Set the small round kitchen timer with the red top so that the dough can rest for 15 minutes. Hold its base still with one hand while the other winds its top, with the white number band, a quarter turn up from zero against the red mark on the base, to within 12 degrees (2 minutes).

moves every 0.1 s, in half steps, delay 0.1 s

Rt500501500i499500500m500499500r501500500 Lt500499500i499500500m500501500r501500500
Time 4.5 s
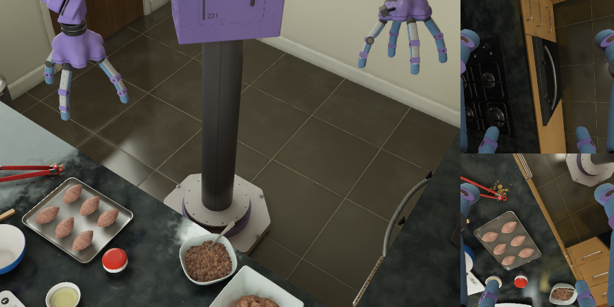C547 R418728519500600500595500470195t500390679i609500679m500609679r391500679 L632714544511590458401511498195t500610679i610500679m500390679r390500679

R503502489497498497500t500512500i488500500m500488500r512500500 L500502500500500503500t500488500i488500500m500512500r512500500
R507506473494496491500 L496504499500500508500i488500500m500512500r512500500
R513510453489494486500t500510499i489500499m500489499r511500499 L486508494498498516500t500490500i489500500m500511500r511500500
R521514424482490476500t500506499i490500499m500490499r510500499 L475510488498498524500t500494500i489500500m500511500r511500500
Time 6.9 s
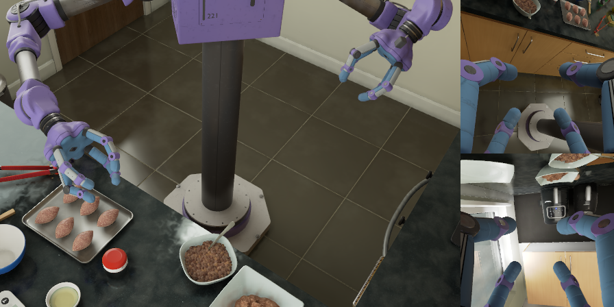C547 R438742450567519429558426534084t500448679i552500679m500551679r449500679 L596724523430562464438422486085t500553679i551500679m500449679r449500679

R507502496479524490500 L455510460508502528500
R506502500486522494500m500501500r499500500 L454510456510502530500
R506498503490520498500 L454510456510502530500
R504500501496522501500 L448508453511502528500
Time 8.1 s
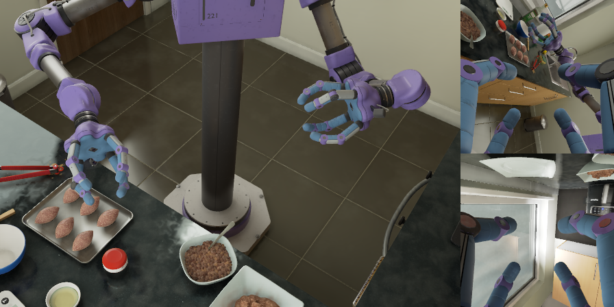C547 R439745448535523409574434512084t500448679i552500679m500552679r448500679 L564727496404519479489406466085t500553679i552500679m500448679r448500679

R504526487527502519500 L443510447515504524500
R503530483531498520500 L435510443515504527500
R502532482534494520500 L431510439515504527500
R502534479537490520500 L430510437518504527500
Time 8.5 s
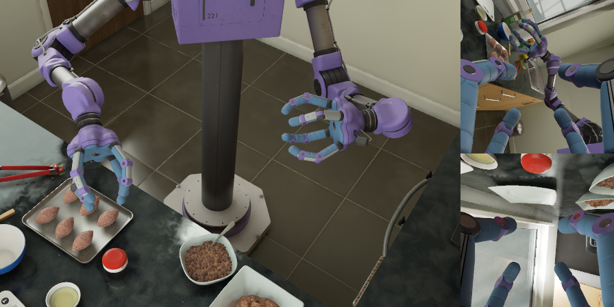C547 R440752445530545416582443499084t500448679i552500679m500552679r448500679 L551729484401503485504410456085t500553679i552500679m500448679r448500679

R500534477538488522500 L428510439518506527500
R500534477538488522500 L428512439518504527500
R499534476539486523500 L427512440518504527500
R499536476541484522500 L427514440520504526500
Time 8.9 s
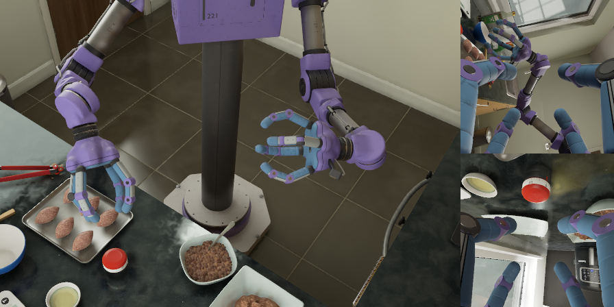C547 R440760441529570434590457493084t500448679i552500679m500552679r448500679 L535730471402484489519420444085t500553679i552500679m500448679r448500679

R497536475542484523500 L424516440520502526500
R497536475542484523500 L424516443520502526500
R499532479541484522500 L428518447521502524500
R497528483535486519500 L441516457518500519500
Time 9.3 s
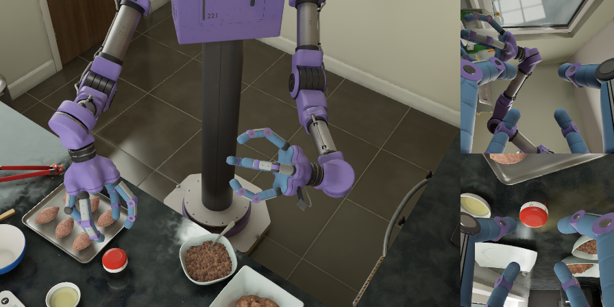C547 R440769436523591466597474496084t500448679i552500679m500552679r448500679 L516733458407465489532436430085t500553679i552500679m500448679r448500679

R497520489527490516500 L455514468514498514500
R499514493517494511500 L471510479510498510500
R499510496511498509500 L485506487506498506500
L493502496
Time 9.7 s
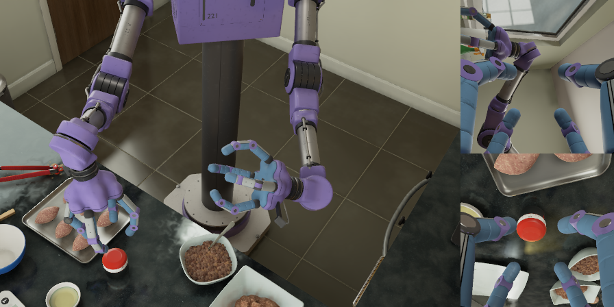C547 R440772435518597481598482499084t500448679i552500679m500552679r448500679 L509735453410459486537444426085t500553679i552500679m500448679r448500679

hold
hold
R499500499500500500500
hold
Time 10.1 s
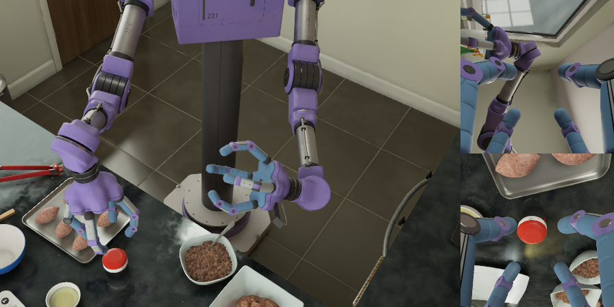C547 R440772435517597482599483499084t500448679i552500679m500552679r448500679 L509735453410458486538444426085t500553679i552500679m500448679r448500679

L501500499
hold
hold
R504508490
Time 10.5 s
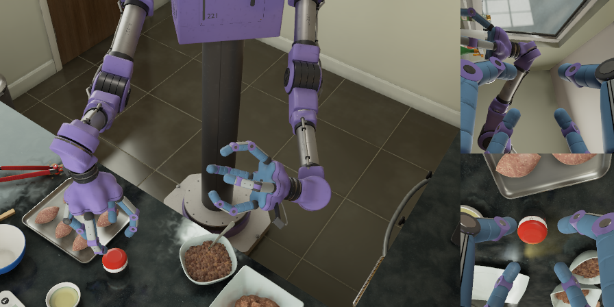C547 R440772435517597483599483499084t500448679i552500679m500552679r448500679 L509735453410459486538444426085t500553679i552500679m500448679r448500679

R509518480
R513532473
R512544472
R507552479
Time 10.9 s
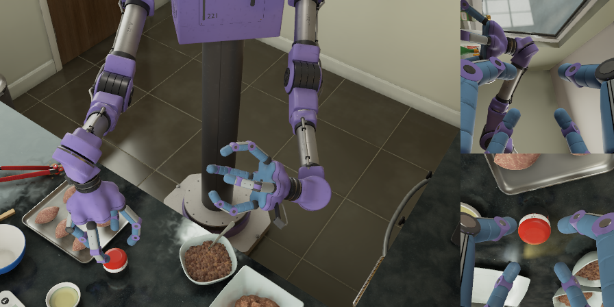C547 R442777431517597483599483499084t500448679i552500679m500552679r448500679 L509735453410459486538444426085t500553679i552500679m500448679r448500679

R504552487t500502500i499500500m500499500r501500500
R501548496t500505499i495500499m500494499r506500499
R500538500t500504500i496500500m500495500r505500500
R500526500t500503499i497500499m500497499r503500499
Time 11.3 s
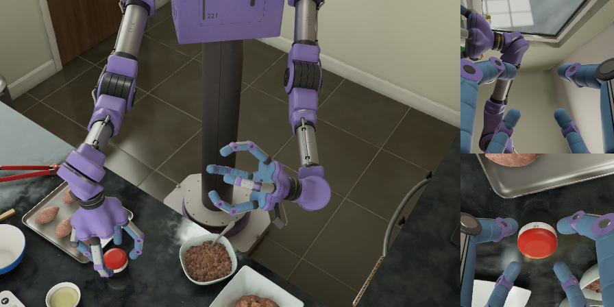C547 R443789428517597483599483499077t500452679i549500678m500548678r452500678 L509735453410459486538444426085t500553679i552500679m500448679r448500679

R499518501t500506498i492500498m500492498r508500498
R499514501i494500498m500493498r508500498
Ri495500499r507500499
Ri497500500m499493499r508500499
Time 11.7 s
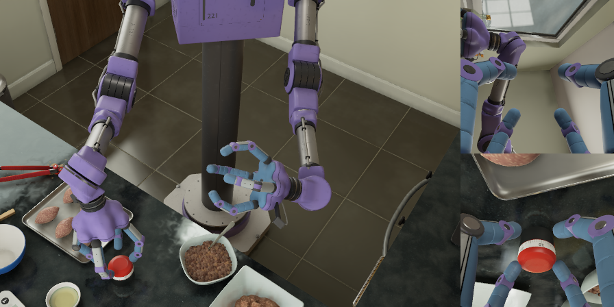C547 R443790428517597481598482499070t500457677i543500677m501547678r452500678 L509735453410459486538444426085t500553679i552500679m500448679r448500679

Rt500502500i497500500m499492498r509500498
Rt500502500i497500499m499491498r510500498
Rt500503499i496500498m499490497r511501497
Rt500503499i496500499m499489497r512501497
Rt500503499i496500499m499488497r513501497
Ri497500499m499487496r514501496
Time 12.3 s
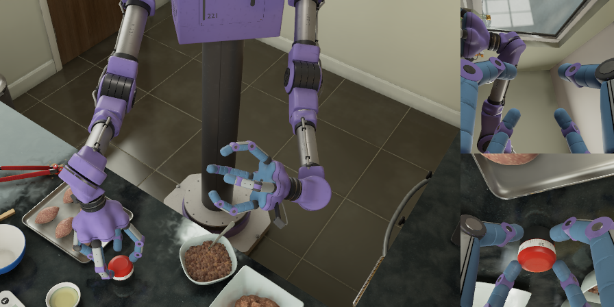C547 R443790428517597481598482499065t500461676i537500675m501546678r453499678 L509735453410459486538444426085t500553679i552500679m500448679r448500679

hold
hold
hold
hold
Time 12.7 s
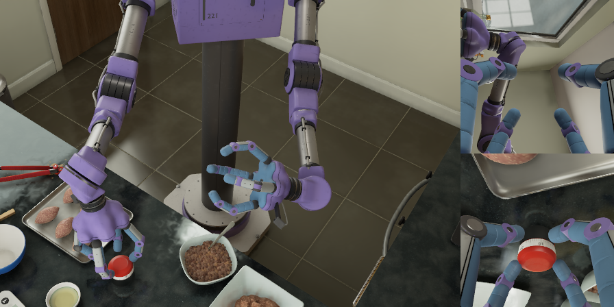C547 R443790428517597481598482499064t500462676i535500674m502546677r453499678 L509735453410459486538444426085t500553679i552500679m500448679r448500679

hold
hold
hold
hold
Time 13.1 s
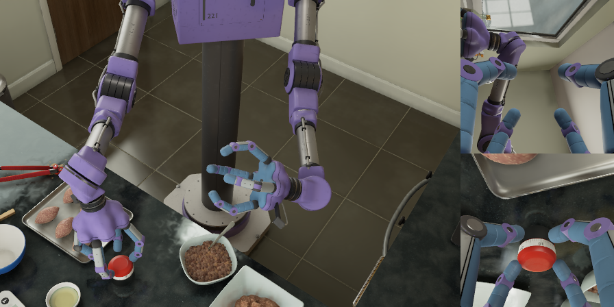C547 R443790428517597481598482499064t500462676i535500674m502546677r453499678 L509735453410459486538444426085t500553679i552500679m500448679r448500679

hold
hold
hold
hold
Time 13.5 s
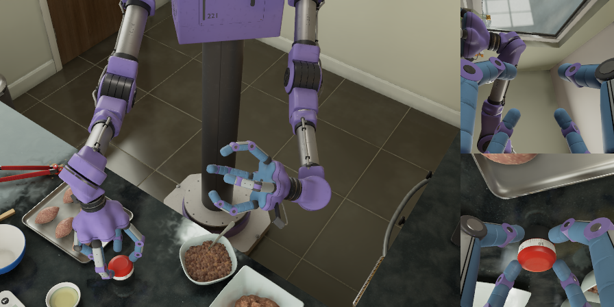C547 R443790428517597481598482499064t500462676i535500674m502546677r453499678 L509735453410459486538444426085t500553679i552500679m500448679r448500679

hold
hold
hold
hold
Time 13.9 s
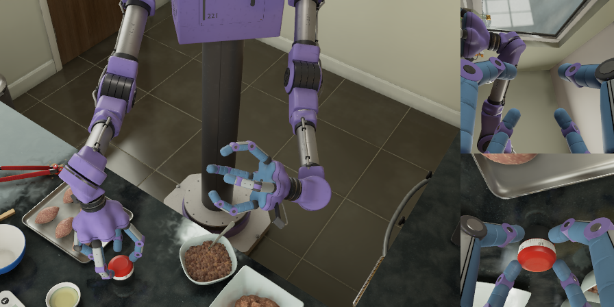C547 R443790428517597481598482499064t500462676i535500674m502546677r453499678 L509735453410459486538444426085t500553679i552500679m500448679r448500679

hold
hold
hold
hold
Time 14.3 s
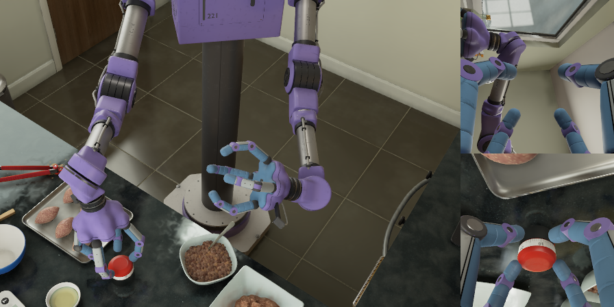C547 R443790428517597481598482499064t500462676i535500674m502546677r453499678 L509735453410459486538444426085t500553679i552500679m500448679r448500679

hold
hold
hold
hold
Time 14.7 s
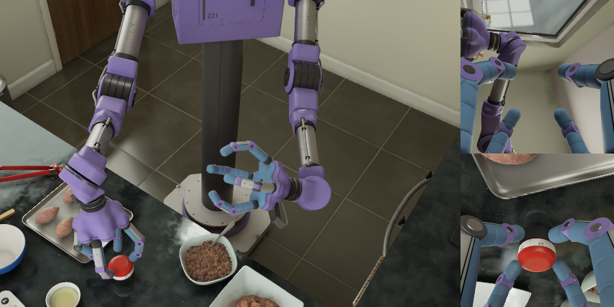C547 R443790428517597481598482499064t500462676i535500674m502546677r453499678 L509735453410459486538444426085t500553679i552500679m500448679r448500679

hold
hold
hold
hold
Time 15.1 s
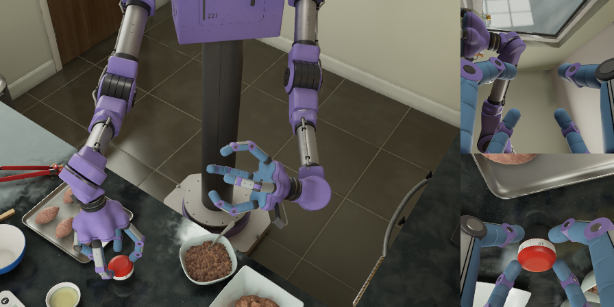C547 R443790428517597481598482499064t500462676i535500674m502546677r453499678 L509735453410459486538444426085t500553679i552500679m500448679r448500679

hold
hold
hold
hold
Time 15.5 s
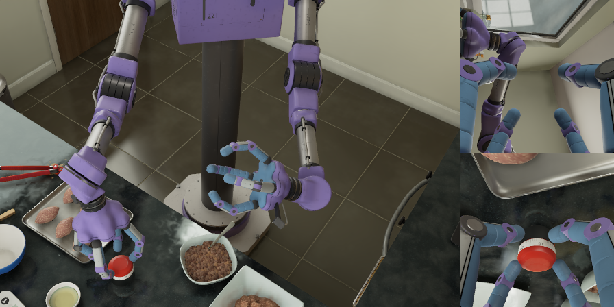C547 R443790428517597481598482499064t500462676i535500674m502546677r453499678 L509735453410459486538444426085t500553679i552500679m500448679r448500679

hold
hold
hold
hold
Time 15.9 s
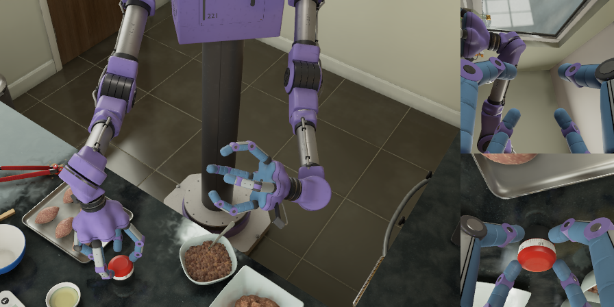C547 R443790428517597481598482499063t500462676i535500674m502546677r453499678 L509735453410459486538444426085t500553679i552500679m500448679r448500679

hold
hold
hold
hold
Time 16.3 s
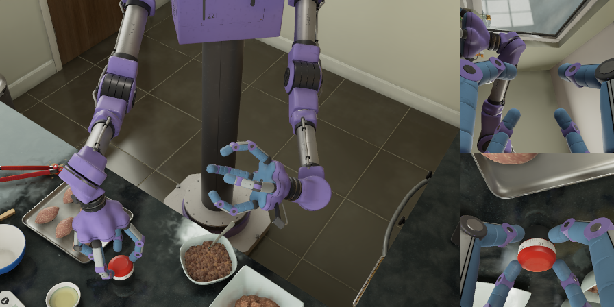C547 R443790428517597481598482499063t500462676i535500674m502546677r453499678 L509735453410459486538444426085t500553679i552500679m500448679r448500679

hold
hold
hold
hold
